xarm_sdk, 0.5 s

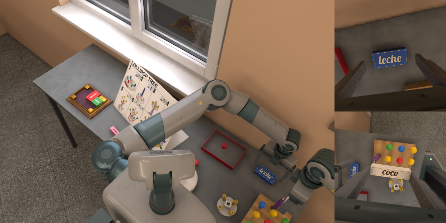R 400 -282 278, 0 0 -100, -100 4 0, 94. L 587 -178 63, 0 0 -100, -6 -100 0, 119. Base. Camera -132 -170 1208, 47 39 -80, 65 -76 1
right.set_servo_cartesian([400.2, -281.8, 278.0, 179.9, 0.0, -92.1])
right.set_gripper_position(622)
left.set_servo_cartesian([587.4, -177.9, 62.6, 179.9, 0.2, -3.4])
left.set_gripper_position(788)
base.move(0.0, 0.0, 0.0)

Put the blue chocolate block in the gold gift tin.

right.set_servo_cartesian([400.3, -281.8, 278.7, 179.9, -0.1, -92.1])
right.set_gripper_position(530)
left.set_servo_cartesian([586.0, -176.3, 37.4, 180.2, -0.2, -3.4])
